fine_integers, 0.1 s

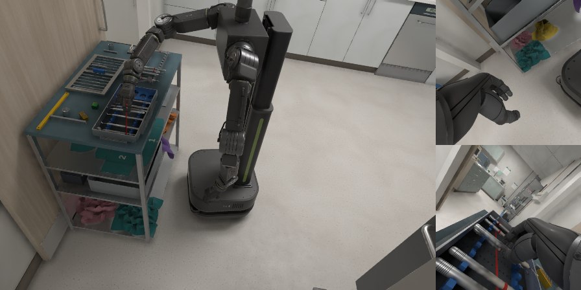R 534 131 898, 9 36 -93, 23 90 37, 7, tips 12 30 105, 20 48 106, 5 49 106, -8 34 51, -18 34 46. L 141 381 534, -26 0 -97, -97 0 26, 30, tips 13 -18 105, 18 -61 105, 3 -60 105, -10 -61 102, -23 -62 92. Base. Camera 372 1216 1807, -17 -68 -72, -99 13 11
53406,13140,89752,3871,30146,5855,652,1250,2955,10467,2047,4816,10572,499,4919,10552,-789,3391,5136,-1811,3360,4614,14075,38066,53427,20836,-20825,-2710,3005,1258,-1790,10464,1767,-6081,10507,343,-6028,10528,-1043,-6127,10225,-2322,-6244,9191,0,0,0

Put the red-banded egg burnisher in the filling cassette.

53468,13106,88945,3904,30105,5863,0,1336,3541,10345,1946,4565,10485,526,4794,10529,-795,3396,5184,-1754,3314,4661,14086,38101,53406,20831,-20820,-2714,2985,1265,-1763,10405,1762,-6011,10523,344,-6023,10531,-1045,-6118,10226,-2316,-6230,9191,11,21,2
